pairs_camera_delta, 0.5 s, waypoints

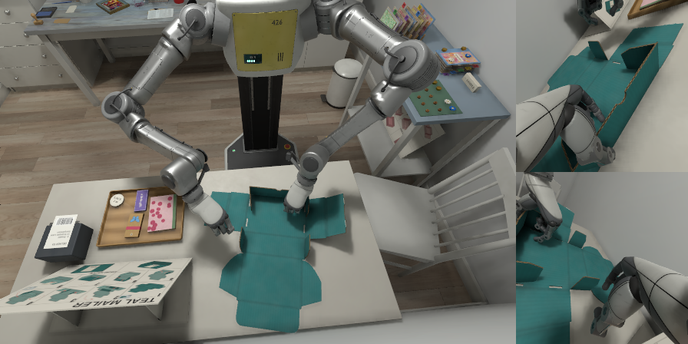R -120 179 801, 10 64 76, 74 47 -49, 22, tips 15 24 122, 17 78 124, 7 47 80, -11 43 71. L 132 120 921, 12 36 92, 50 -83 26, 35, tips 12 -8 133, 18 -72 133, 7 -47 79, -11 -43 70. Base. Camera 873, -1 -52 -86

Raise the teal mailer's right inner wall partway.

R: position x=-70 y=-38 z=+81 rotation rx=+0.6 ry=-0.4 rz=-0.4 grip=-1 thumb thumb_x=+1 thumb_y=+1 thumb_z=+0 index index_x=+0 index_y=+1 index_z=+0 middle middle_x=+0 middle_y=+0 middle_z=+0 ring ring_x=+0 ring_y=+0 ring_z=+0 | L: position x=+2 y=+5 z=+13 rotation rx=+1.5 ry=+0.8 rz=-0.5 grip=+12 thumb thumb_x=+0 thumb_y=-1 thumb_z=+0 index index_x=-1 index_y=-26 index_z=+3 middle middle_x=+0 middle_y=+0 middle_z=+0 ring ring_x=+0 ring_y=+0 ring_z=+0 | base forward=+0 left=+0 turn_left=+0.0
